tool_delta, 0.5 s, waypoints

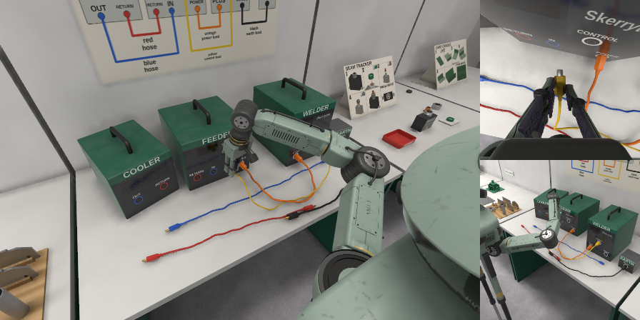R -27 571 647, -16 97 17, 74 1 67, 19. Base. Camera 1552, 0 63 77, 100 0 0

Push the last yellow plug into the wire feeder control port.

R524538500493499524481 B500500500
